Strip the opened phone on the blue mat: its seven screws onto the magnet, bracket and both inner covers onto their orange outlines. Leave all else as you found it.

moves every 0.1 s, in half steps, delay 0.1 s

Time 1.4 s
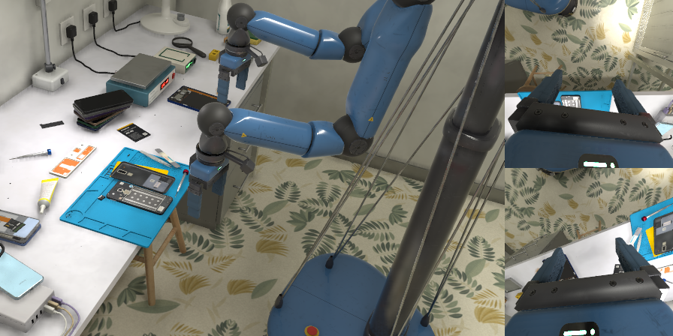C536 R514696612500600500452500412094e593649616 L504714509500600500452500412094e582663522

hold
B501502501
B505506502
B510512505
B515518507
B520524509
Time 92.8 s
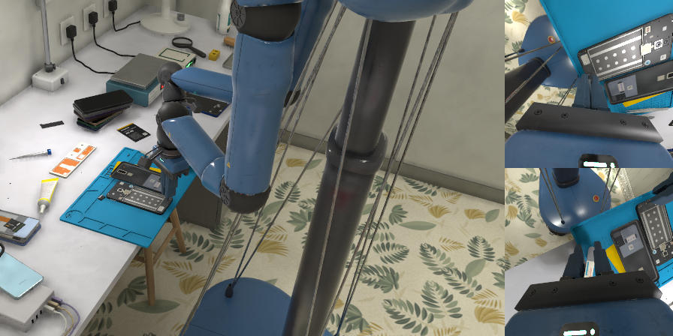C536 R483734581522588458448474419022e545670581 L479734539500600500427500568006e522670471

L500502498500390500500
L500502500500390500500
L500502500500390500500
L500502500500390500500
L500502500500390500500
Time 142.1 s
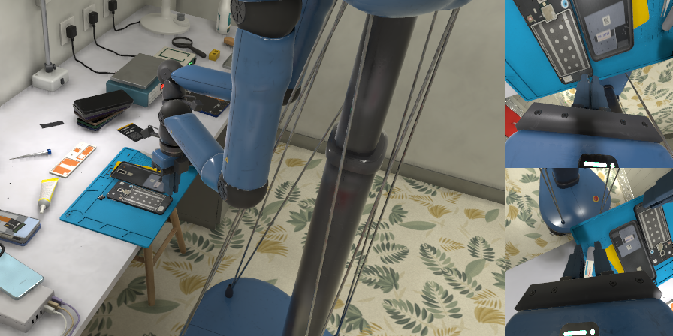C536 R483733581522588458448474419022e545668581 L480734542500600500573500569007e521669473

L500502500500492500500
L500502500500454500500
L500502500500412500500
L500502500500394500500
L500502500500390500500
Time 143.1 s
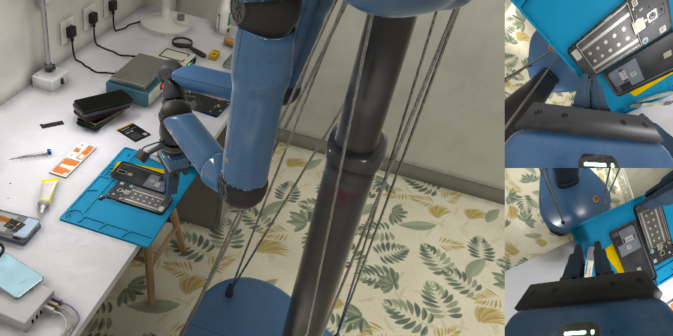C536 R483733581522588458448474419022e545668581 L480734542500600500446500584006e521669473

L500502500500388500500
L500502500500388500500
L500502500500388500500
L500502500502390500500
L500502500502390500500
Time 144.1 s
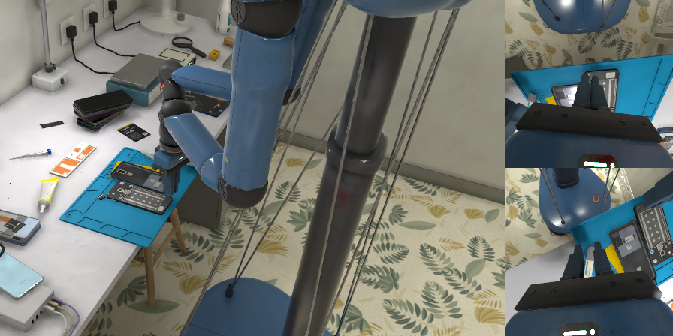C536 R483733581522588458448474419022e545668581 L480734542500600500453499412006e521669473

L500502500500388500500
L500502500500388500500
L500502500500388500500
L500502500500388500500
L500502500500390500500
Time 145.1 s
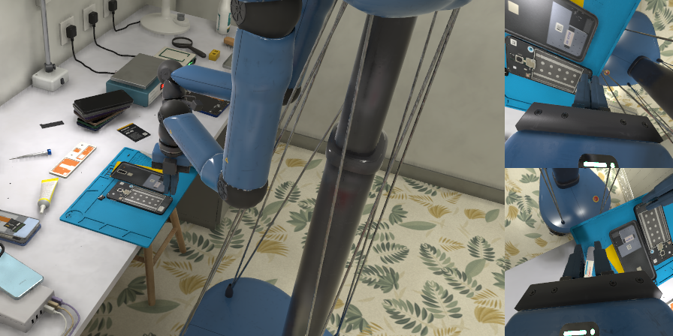C536 R483733581522588458448474419022e545668581 L480734542500600500599500513006e521669473

L500502500500478500500
L500502500500496500500
hold
L500502500500500500510
L500502500500500500506
hold
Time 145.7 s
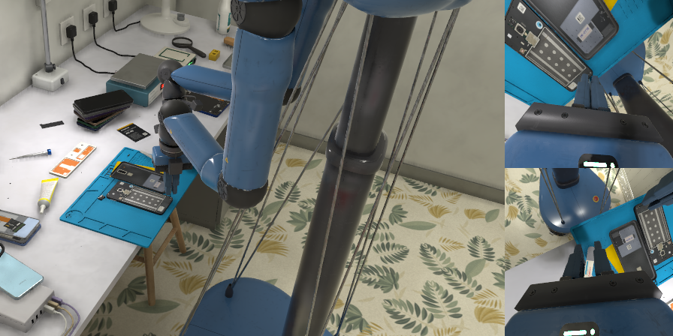C536 R483733581522588458448474419022e545668581 L480734542500600500595500532006e521669473

hold
hold
hold
L500502500500508500500
L500502500500546500500
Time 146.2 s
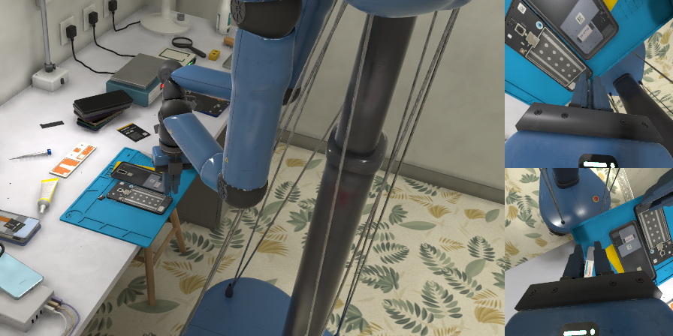C536 R483733581522588458448474419022e545668581 L480734542500600500595500531012e521669473

L500502498500588500500
L502502498500606500500
L502502500500610500500
L500502500500612500500
L500502500500612500500
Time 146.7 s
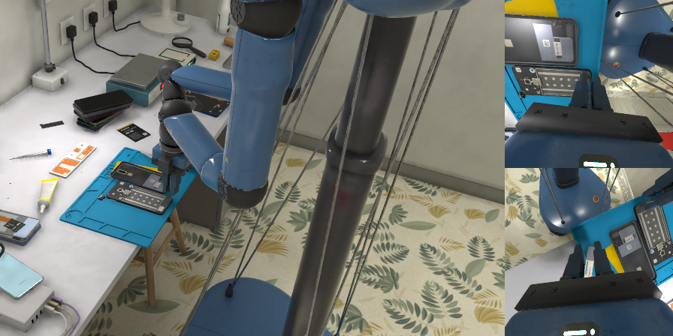C536 R483733581522588458448474419022e545668581 L480734542500600500586500449012e521669473

L500502500500610500500
L500502500500610500500
L500502498500610500500
L500502498500612500500
L500502500500612500500
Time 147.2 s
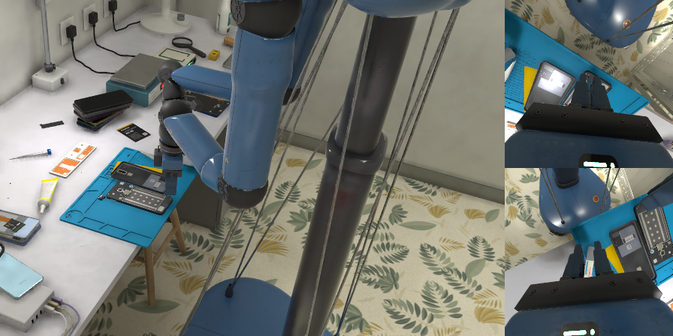C536 R483733581522588458448474419022e545668581 L480734542500600500489500401012e521669473

L500502500500610500500
L500502500500610500500
L500502500498612500500
L500502500498612500500
L500502498500610500500
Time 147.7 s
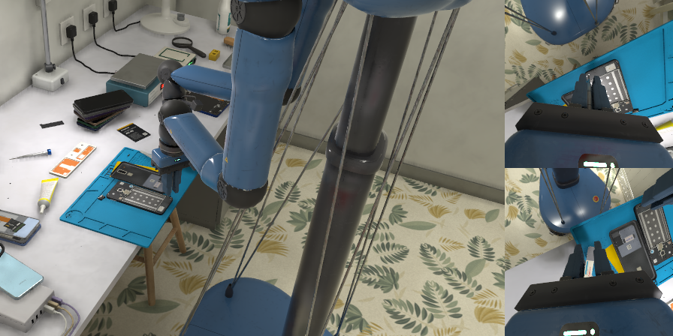C536 R483733581522588458448474419022e545668581 L480734542500600500413500451012e521669473

L502502498500610500500
L502502500500612500500
L500502500500612500500
L500502498500610500500
L500502498500610500500
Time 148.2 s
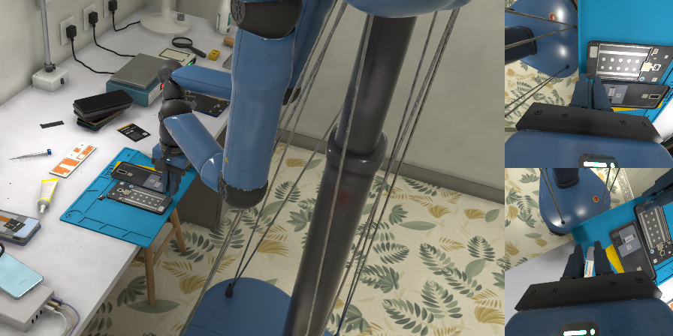C536 R483733581522588458448474419022e545668581 L480734542500600500414500550012e521669473

L500502500500612500500
L500502500500612500500
L500502500500610500500
L500502500500610500500
L500502500500612500500
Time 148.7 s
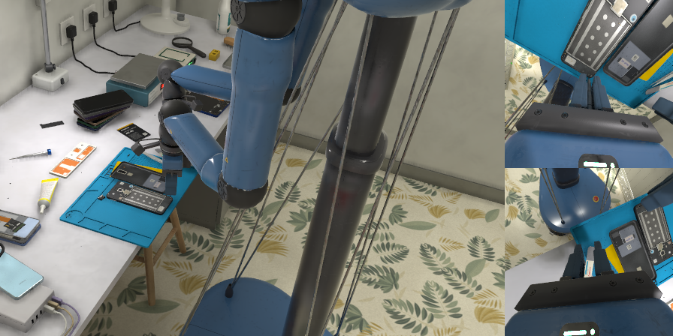C536 R483733581522588458448474419022e545668581 L480734542500600500500500600012e521669473

L500502498500610500500
L500502498500602500500
L500502500500564500500
L500502500500524500500
hold
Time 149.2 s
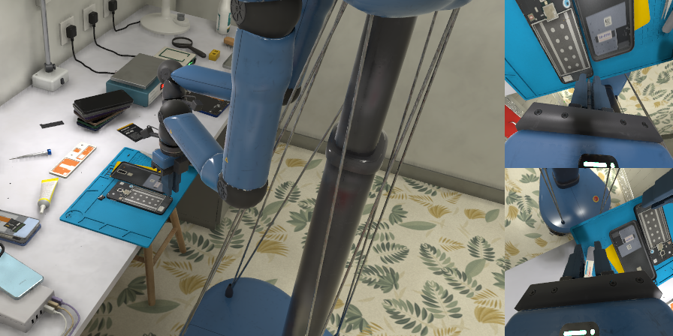C536 R483733581522588458448474419022e545668581 L480734542500600500572500569012e521669473

L500502498500500500487
L502502500500500500500
L502502500
hold
hold
hold
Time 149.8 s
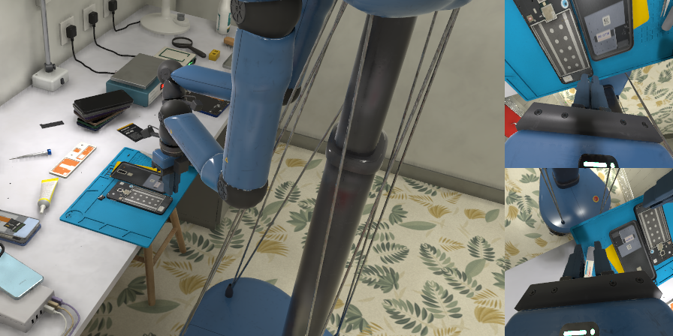C536 R483733581522588458448474419022e545668581 L480734542500600500573500569007e521669473

L500502500500492500500
L500502500500454500500
L500502500500412500500
L500502500500394500500
L500502500500390500500
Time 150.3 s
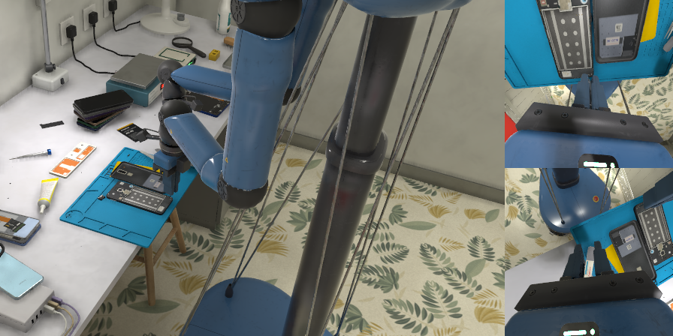C536 R483733581522588458448474419022e545668581 L480734542500600500545500589006e521669473

L500502500500388500500
L500502498500388500500
L500502498500390500500
L500502500500390500500
L500502500500388500500
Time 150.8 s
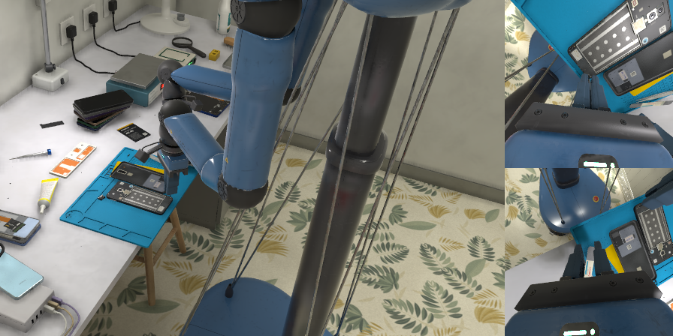C536 R483733581522588458448474419022e545668581 L480734542500600500446500584006e521669473

L500502500500388500500
L500502500500388498500
L500502500500390498500
L500502500500390500500
L502502500500388500500
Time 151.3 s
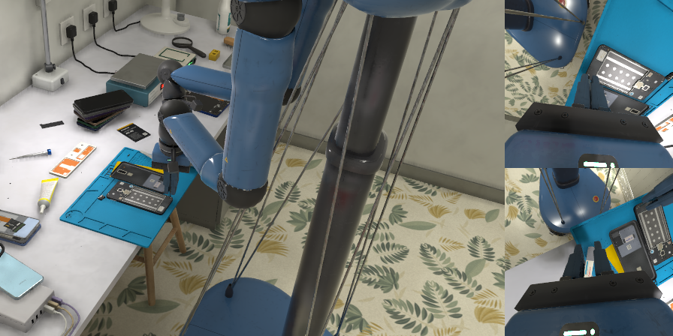C536 R483733581522588458448474419022e545668581 L480734542500600500400500496006e521669474

L502502500500388500500
L500502500500388500500
L500502500500390500500
L500502500500390500500
L500502500500388500500
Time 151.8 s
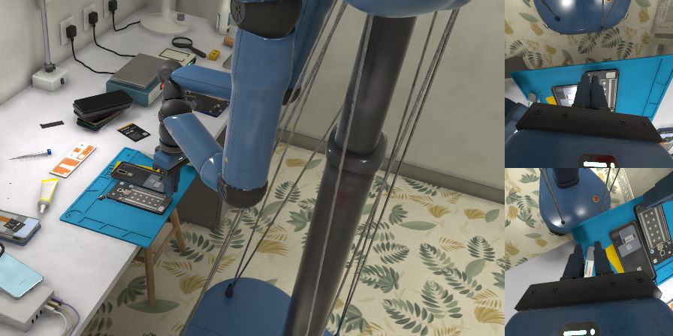C536 R483733581522588458448474419022e545668581 L480734542500600500463500407006e521669474

L500502500500388500500
L500502500502388500500
L500502500502388500500
L500502500500390500500
L500502500500390500500
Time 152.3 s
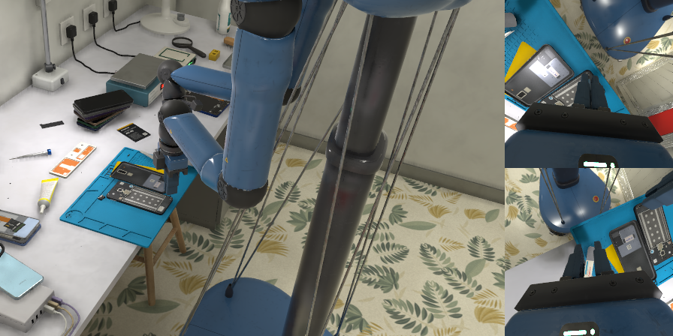C536 R483733581522588458448474419022e545668581 L480734542500600500554500416006e521669473

L500502500500388500500
L500502500500388500500
L500502500500390500500
L500502500500396500500
L500502500500434500500
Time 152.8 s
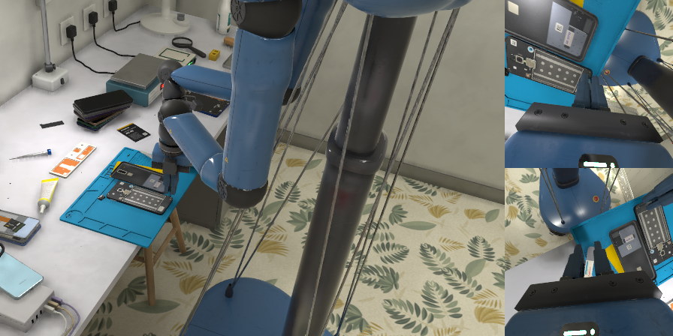C536 R483733581522588458448474419022e545668581 L480734542500600500600500503006e521669473

hold
hold
hold
L500502500500500500510
L500502500500500500506
hold
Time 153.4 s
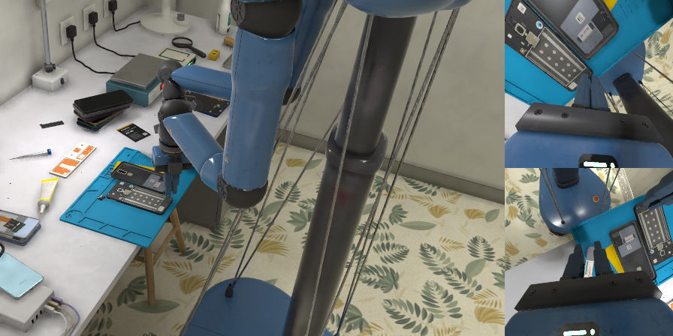C536 R483733581522588458448474419022e545668581 L480734542500600500595500532006e521669473

hold
L502502500500524500500
L502502498500568500500
L500502498500600500500
L500502500500610500500
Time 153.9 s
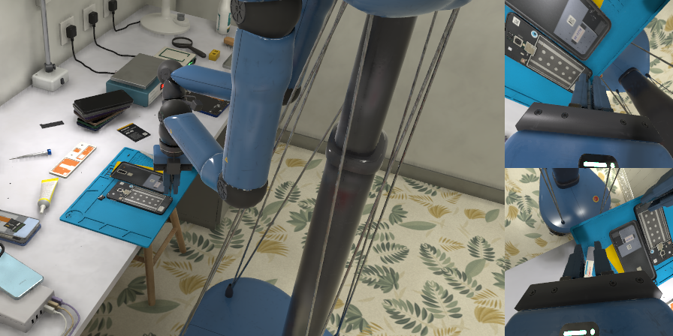C536 R483733581522588458448474419022e545668581 L480734542500600500600500508012e521669473

L500502500500610500500
L500502500500612500500
L500502498500612500500
L500502498500610500500
L500502500500610500500
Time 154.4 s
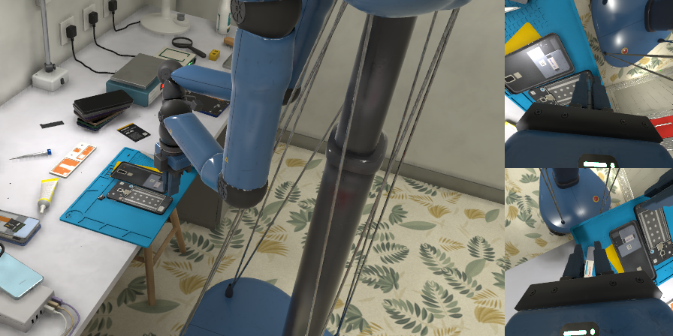C536 R483733581522588458448474419022e545668581 L480734542500600500558500418012e521669473

L500502500500612500500
L500502500500612500500
L500502500500610500500
L500502500500610500500
L500502498498612500500
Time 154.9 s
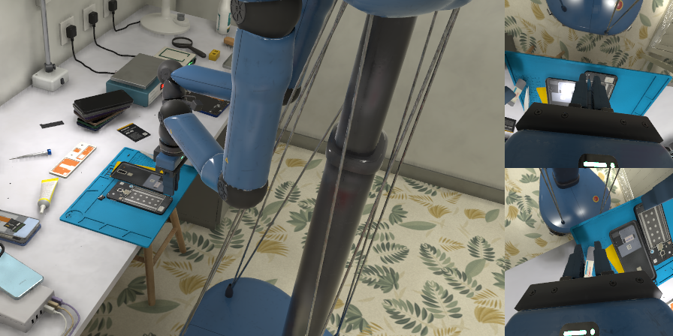C536 R483733581522588458448474419022e545668581 L480734542500600500459500409012e521669473

L500502498498612500500
L502502500500610500500
L502502500500610500500
L500502500500610500500
L500502500500612500500
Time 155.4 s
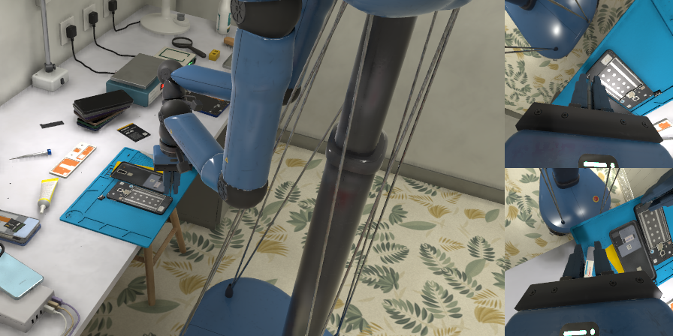C536 R483733581522588458448474419022e545668581 L480734542500600500401500490012e521669473

L500502498500612500500
L500502498500610500500
L500502500500610500500
L500502500500612500500
L500502500500612500500
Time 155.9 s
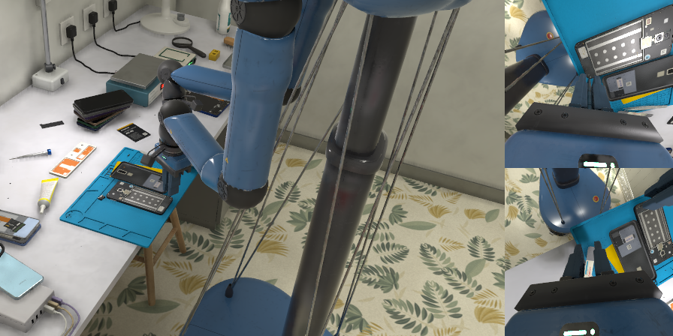C536 R483733581522588458448474419022e545668581 L480734542500600500450500587012e521669473

L500502500500610500500
L500502500500610500500
L500502498500612500500
L500502498500612500500
L502502500500586500500
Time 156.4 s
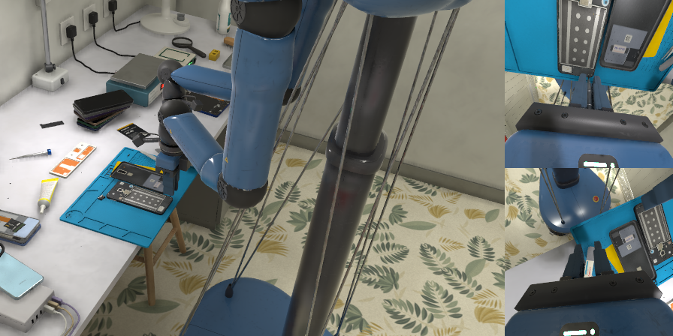C536 R483733581522588458448474419022e545668581 L480734542500600500541500591012e521669473

L502502500500542500500
hold
hold
L500502498500500500487
hold
L500502500
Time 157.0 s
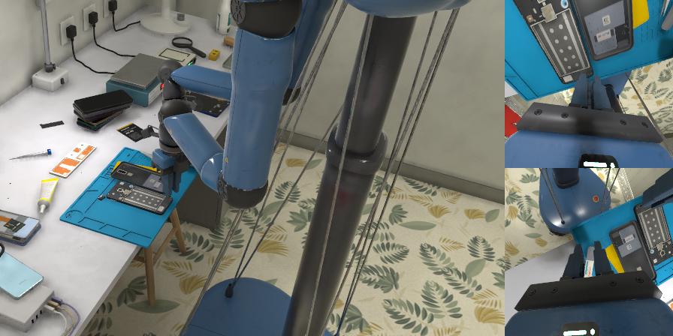C536 R483733581522588458448474419022e545668581 L480734542500600500573500569012e521669473

hold
hold
hold
L500502500500474500500
L500502500500430500500
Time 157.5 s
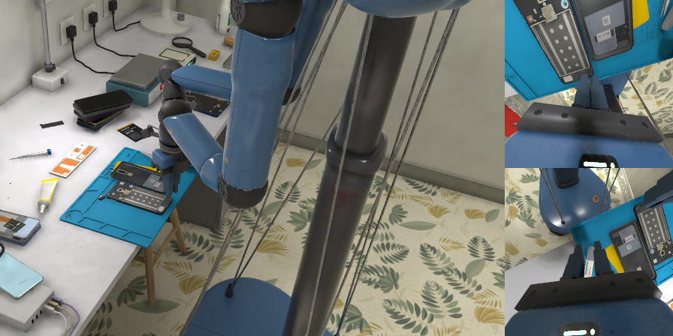C536 R483733581522588458448474419022e545668581 L480734542500600500571500570006e521669473

L500502500500400500500
L500502500500390500500
L500502500500390500500
L500502500500390500500
L500502500500388500500
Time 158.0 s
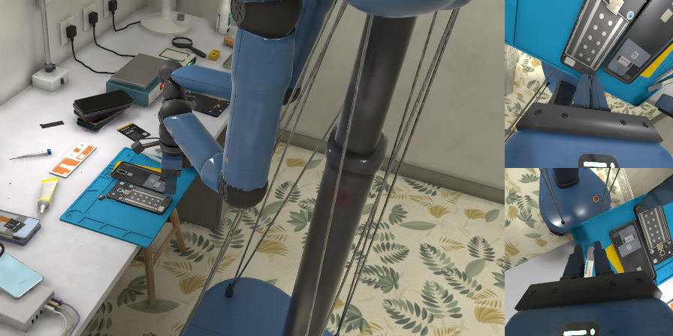C536 R483733581522588458448474419022e545668581 L480734542500600500485500599006e521669473

L500502500500388500500
L500502500500388500500
L500502500500390500500
L500502500500390500500
L500502500500388500500
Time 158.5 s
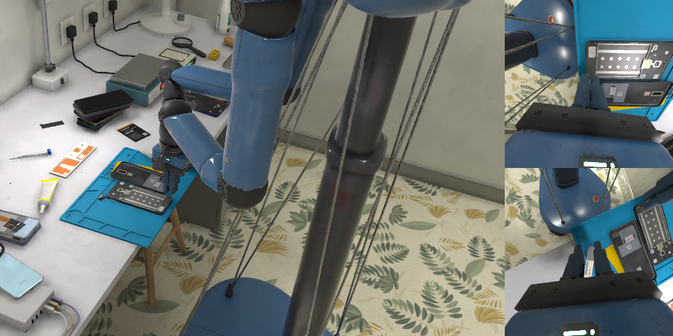C536 R483733581522588458448474419022e545668581 L480734542500600500404500527006e521669473

L500502500500388500500
L500502498500390500500
L500502498500390500500
L500502500500388500500
L500502500500388500500
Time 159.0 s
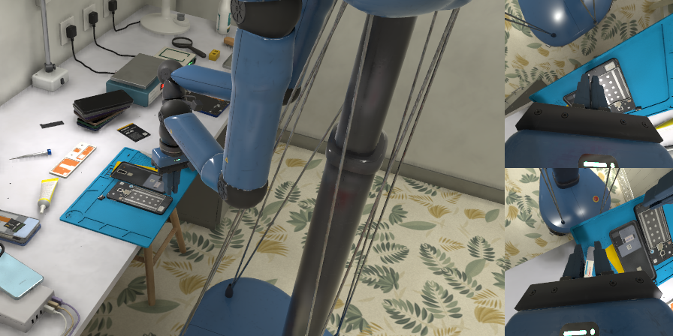C536 R483733581522588458448474419022e545668581 L480734542500600500422500438006e521669473

L500502500500390500500
L500502498500390500500
L500502498500388500500
L502502500500388500500
L502502500500390500500
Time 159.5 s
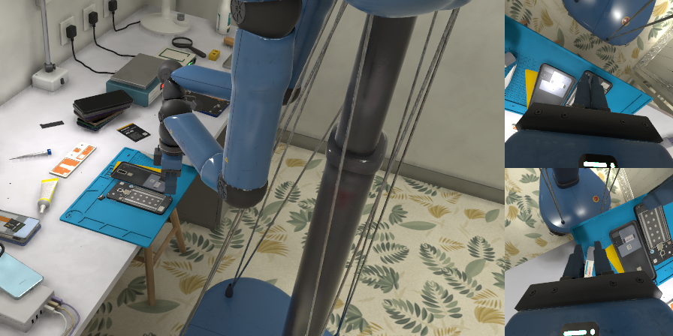C536 R483733581522588458448474419022e545668581 L480734542500600500515500401006e521669473

L500502500502390500500
L500502498502390500500
L500502498500388500500
L500502500500388500500
L500502500500390500500
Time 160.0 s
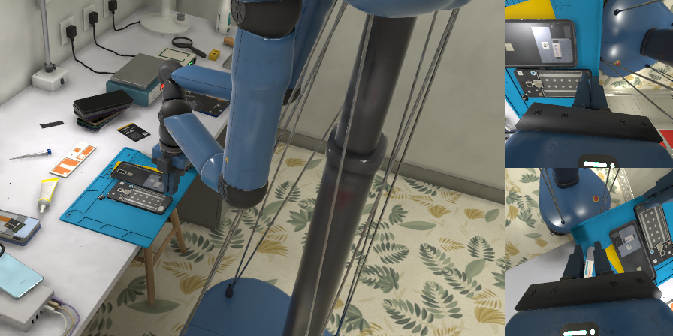C536 R483733581522588458448474419022e545668581 L480734542500600500593500463006e521669473

L500500500500390500500
L500500500500414500500
L500502500500460500500
L500500500500490500500
hold
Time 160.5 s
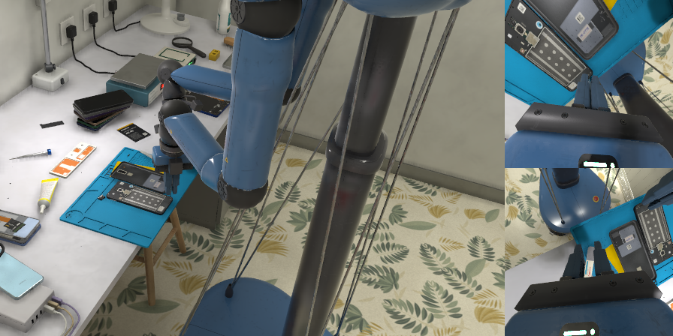C536 R483733581522588458448474419022e545668581 L480734542500600500595500532006e521669473

hold
hold
L500498500
hold
hold
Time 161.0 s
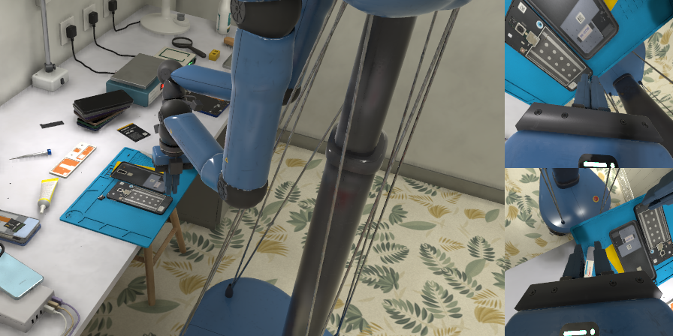C536 R483733581522588458448474419022e545668581 L480734542500600500595500532006e521669473

hold
hold
L500500500
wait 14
R500498500 L500498500
R500492500e502494500 L500492500e500494500
R502488500e502490500 L500488500e500488500
hold
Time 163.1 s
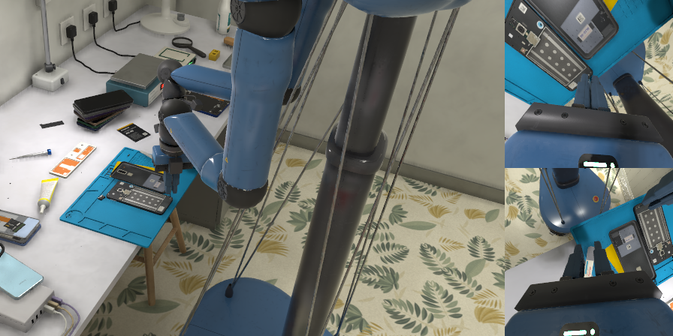C536 R483732581522588458448474419022e545668581 L480733542500600500595500532006e521668473

hold
hold
hold
L480496497500496500500
L454492495500492500500
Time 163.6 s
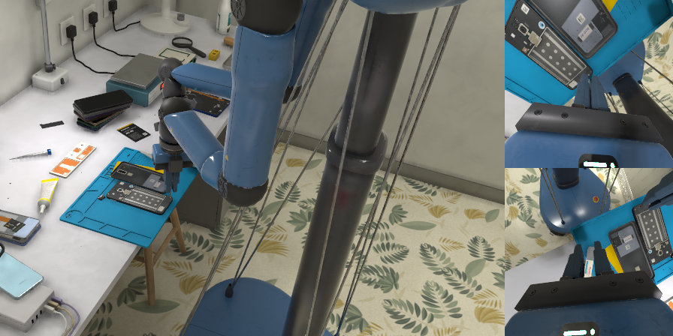C536 R483731581522588458448474419022e545667581 L479732542500600500595500532006e521667473

L431494492500486500500
L415498491500484500500
L407500489500482500500
L407498489498482502500
L413498489498482502500
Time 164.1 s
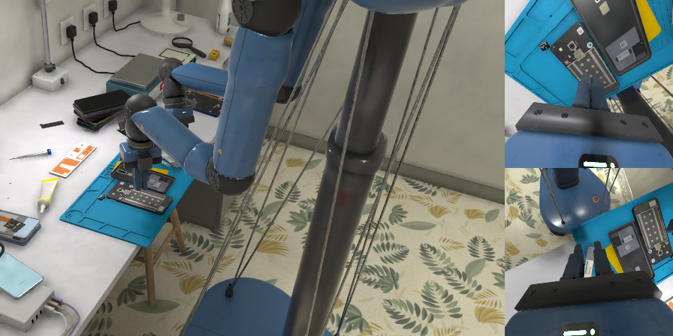C536 R483731581522588458448474419022e545667581 L458731539501600500589499546006e515667481

L421498491500484502500
L435500492500488500500
L448500495500490500500
L464502496500492502500
L480502497
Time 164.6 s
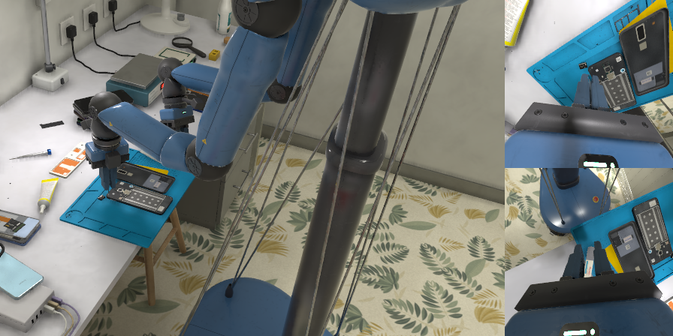C536 R483731581522588458448474419022e545667581 L439731537500600500583500556006e503665488

L492502498
hold
hold
hold
L498502506
L494504508
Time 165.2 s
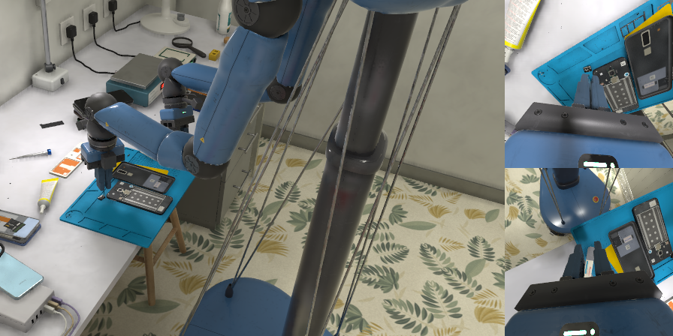C536 R483731581522588458448474419022e545667581 L438732537500600500582500557006e501664489

L494504508
L496506504
L498506502
L500504500
L502504500
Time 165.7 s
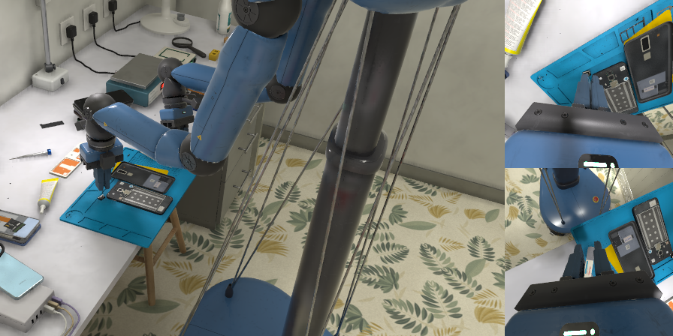C536 R483731581522588458448474419022e545667581 L436733539500600500582500557006e500664491

L502504500
L500504500
hold
hold
hold
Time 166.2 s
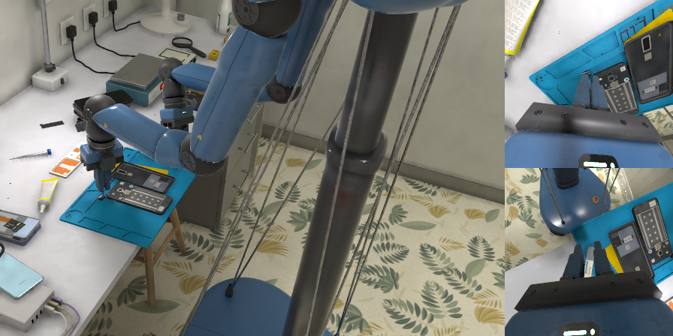C536 R483731581522588458448474419022e545667581 L437734539500600500582500557006e500664491

hold
hold
L500500500
L500496500
L500494500
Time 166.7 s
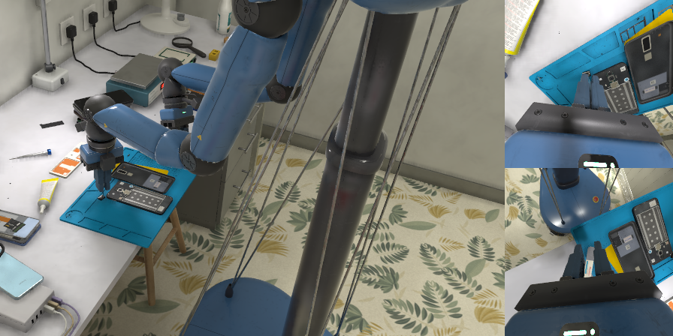C536 R483731581522588458448474419022e545667581 L437734539500600500582500557006e500664491

L500490500500504500500
L506486500500524500500
L514484501500550500500
L520488503500578500500
L524494503500596498500
